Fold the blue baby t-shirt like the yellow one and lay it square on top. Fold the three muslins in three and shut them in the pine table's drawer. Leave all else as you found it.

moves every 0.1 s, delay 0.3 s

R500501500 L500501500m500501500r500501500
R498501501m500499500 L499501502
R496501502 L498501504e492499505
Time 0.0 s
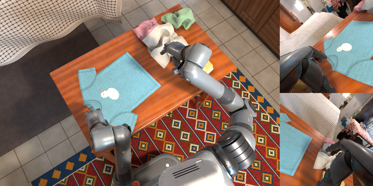C568 R533723373500600500450500586096t517487622i529606624m506607625r482607621e606734320 L460736308500600500549500413096t517513622i529394623m506393625r482393621e481759235

R492502504500499500500t500503501i500498501r500498500 L496502508t500497501i500502501m500501500r500501500e484499506
R489503505t500510503i500494502m500497501r500496500 L493502513500501500500t500489503i500506502m500503501r500504500e479498509
R485504507500499500500t500501500i500499500m500499500 L491502517t500496501i500504501m500504500e477496511
R482504509t500511503i500493502m500494500r500495500 L490501520500501500500t500489503i500507502m500506500r500505500e476495512
R480505510500498500500t500501500i500498500m500499500r500498500 L489501523t500501500i500502500m500501500r500502500e475493513
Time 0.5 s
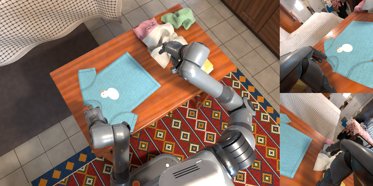C568 R531723375500600499449500586096t517489622i529605624m506606625r482605621e605734321 L458736311500600500549500413096t517511622i529395624m506394625r482395621e478759236

R479506510t500499500r500497500 L489502524501502500500t500498500m500500499r500504500e475493512
R480506510501498500500t500506501i500495500m500498500r500497500 L489503524t500491501i500504501m500502500e475492511
R480506510501498500500t500501499i500499499m500498499r500498500 L489503523501501500500t500501499i500500499m500502500e476491511
R481507510500498501500t500503499i500497499m500496499r500496500 L488503523501501500500t500500499i500502499m500506500r500504500e476489510
R481509510500498501500t500500499i500498500m500495500r500496500 L489504523501502500500t500502499e476488509
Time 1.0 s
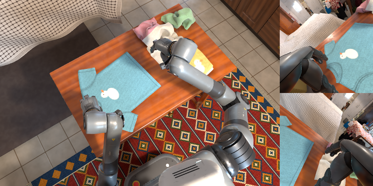C568 R520725380500600499446501584090t517494624i528599625m506603625r483600621e599732326 L453737323500600499546499411087t517503624i528401625m506399624r483401621e465756242

R481509510t500503499i500496500m500494500r500495500 L489504523t500498500i500504500m500505500r500505500e477487509
R482509509501498500500t500503500i500496500m500494500r500496500 L489504523501501500500t500498500i500502500m500501500r500505500e478487509
R483509509t500504500i500496500m500495500r500495500 L489504523501501500500t500488501i500507501m500503500e483488510
R483509509500498500500t500506500i500497500m500498500r500494500 L490504522500502500500t500497500i500504500m500505500r500503500e490490511
R484510509t500515500i499492500m500496500 L490504521t500499499i500504500m500505500r500504500
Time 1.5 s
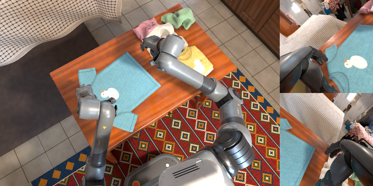C568 R510729385500600500444500583078t517500624i528593625m506595624r483594621e592731330 L447738336500600500544500410078t517500624i528406625m506405624r483407621e452750246

R484511509500499501500t500502500i500497500m500497500r500498500 L490505522501501500500t500501499i500503499m500505500
R485511509501498501500t500501500i500496500m500495500r500497500 L490505522501502500500t500498499i500503499m500505500r500504500
R485510509501498500500t500498500m500495500r500497500 L489505521t500496500i500504500m500505500r500503500
R486511509500499500500t500503500i500496500m500495500r500495500 L489506520501501500500t500495500i500505500m500505500r500504500
R486512509500499500500t500501500i500499500m500499500 L490507521501502500500m500501500r500505500
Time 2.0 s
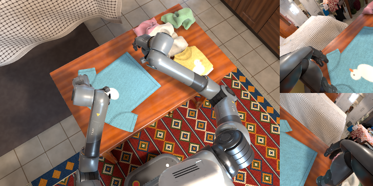C568 R501734391500600499441500581062t517509624i527586625m506590624r484588621e585730333 L441740348500600499542499409067t517495624i527412625m506412624r484413621e446745253

R486513508500498500500t500510500i500494500m500498500r500495500 L491508521t500487500i499508500m500503500
R487513508t500502500i500497500m500497500r500498500 L491509520500501501500t500496500i500503500m500504500r500503500
R488514508501498501500t500504500i500495500m500495500r500495500 L491511520500502501500t500497500i500503500m500505500r500503500
R487515508t500502500i500496500m500495500 L491512520501502500500t500499500i500502500m500501500r500505500
R488517508500499500500t500504500i500495500m500495500r500495500 L490513519t501489499i499507500m500502500
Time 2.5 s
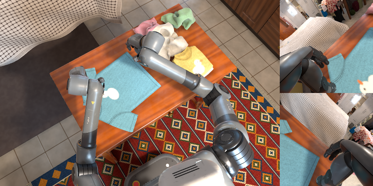C568 R493740395501600499438501579052t517514624i527581625m506584624r484581621e579729335 L436743360500600499539499408050t517485624i527420625m506417624r484419621e445740259

R489517508500499500500i500496500m500495500r500496500 L490513519501501500500t500500499i500501500m500501500r500503500
R489518507500498500500t500504500i500496500m500495500r500495500 L491514519t500492499i500505500m500505500r500503500
R489517507t500504500i500497500m500495500 L492514518501502500500t499501500i500501500m500502500
R491516506501499501500t500504500i500497500m500495500r500497500 L493513516t500499501i500502500m500505500r500503500
R493514504t500504499i500497500m500499500r500497500 L494511513500501501500t500497500i500503500m500502500
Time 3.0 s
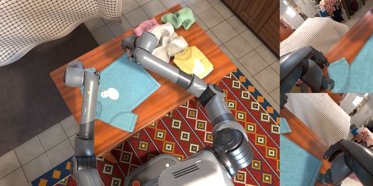C568 R486749400500600499436501577042t517518624i526575625m506577624r485575621e574729335 L430750371500600500537499407041t517480623i526425625m506421624r485424621e445735265

R496511503500499500500t501513497i499492498m500497499r500498500 L496508510t501487498i499508499m500504499
R497507503t500502500i500498500m500499500 L497506506t500499500i500501500m500501500e495494503
R498504502t500510498i500494499m500496499 L498504503501500500500t500504500i500498500m500502500e494495500
R499502500t499495501i500503501m500499501 Lt499507501e497498500
L500501500
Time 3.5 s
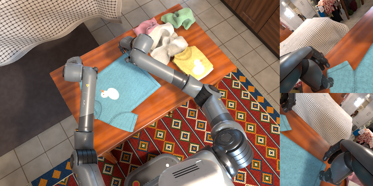C568 R482756403500600500435500576025t518528622i525567624m506571624r485570621e570729335 L427755379500600499535499406026t517472622i525432624m506427624r485427621e445730270

hold
hold
hold
hold
L500502500
R500502500
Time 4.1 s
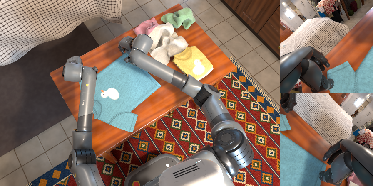C568 R482756403500600500434500576030t517524623i526570625m506570625r485570621e570729334 L427756380500600500535500406033t517478623i526428624m506428624r485427621e444729270

hold
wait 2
R500502500 L500503500
R499505500 L500505500
R499508500 L500509500
R499510500 L500511501500501500500
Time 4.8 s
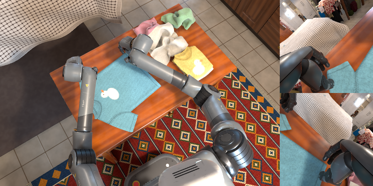C568 R482756403500600500434500576030t517524623i526570625m506570625r485570621e570729334 L427756380500600500535500406033t517478623i526428624m506428624r485427621e444729270

R499512501 L500512502
R499512501 L501511501
R499509500 L500509501
R499506500 L500506501
hold
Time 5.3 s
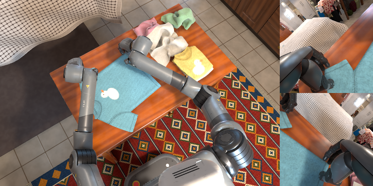C568 R481760403500600500434500576030t517524623i526570625m506570625r485570621e569730334 L427761380500600500534500406033t517478623i526428624m506428624r485427621e445730270

hold
hold
R500502500 L499502499
R500503500 L499503499
R500504500 L500504500
R500504500 L500504501
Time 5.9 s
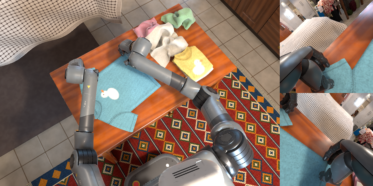C568 R481763404500600500434500576030t517524623i526570625m506570625r485570621e569731333 L427763380500600500534500406033t517478623i526428624m506428624r485427621e445730270

R500504500 L500504500
R500504500 L500504500
R500504499 L500505500
R500504500 L501505500
R500504500
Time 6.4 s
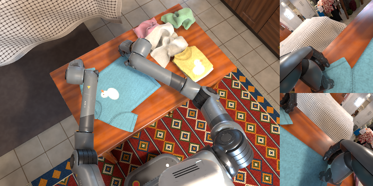C568 R481765404500600500435500576030t517524623i526570625m506570625r485570621e569731333 L427765380500600500534500406033t517478623i526428624m506428624r485427621e445731269

R500505500 L500506500
R500506500 Li500499501m500499501
Rt500500501m500501500
Lt501501501
hold
hold
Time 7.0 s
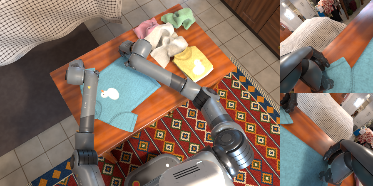C568 R481765403500600500434500576030t517524623i526570625m506570625r485570621e569732333 L427765380500600501534501406033t516478623i526428624m506428624r485427621e446731269

Rt501503500i500499500m500499500r500495500 Lt501497500i500503500m500501500r500505500
Rt501508498i500496499m500498499r501494500 Lt501491498i500506499m500503499r501508500
Rt501512497i499493499m500496499 Lt501487497i499508498m500505499
Rr500497500 Lt501491498i500506499m500503499r500504500
R499505501t501512496i499493498m500496499 Lt501491498i500506499m500504499r500502500
Rt502514496i499492498m500495499r500498500 Lt501491498i500506499m500504500r500502500
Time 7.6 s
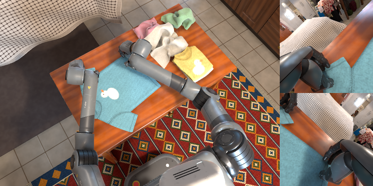C568 R481765403500600500434500576024t517528623i525567624m506569624r486565621e569732333 L427765380500600501534501406026t517473623i525432624m506430624r486433621e446731269

R500505500t502519493i499489496m500494498 Lt501485495i499510497m500506499r500502500
Ri499491497m500495499r500498500 Lt501486495i499509497m500506499r500503500
Rt501507498i499494499r500497500 L500505499t500494498i500505499r500503500
R500505500t500500501i500497500m500499501r500497500 L500506499t500501501i500502500m500501501r500503500
Rt500496502i500498500r500497500 Lt500503502i500501501m500499501r500503500
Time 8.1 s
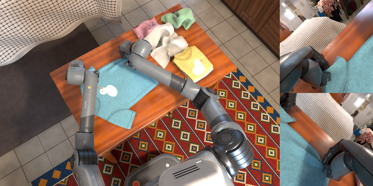C568 R481766404500600500435500576000t518546618i525558622m506561622r486562621e568732332 L427765381500600501534501406001t518458619i525442622m506437623r486437621e446731269

Rt500494502i500499500m500500501r500497500 Lt500505502i500500501m500499501r500503500
R501506500t500495502m500500501 Li500499501
Rt499493503i500502501m500501501r500501500 Lt499506502i500497501m500498501r500498500
Rt499491503i500504501m500503501 Lt499506502i500496501r500498500
R500507500t500498501i500501500m500501500r500499500 Lt500500501i500499501m500499501r500501500
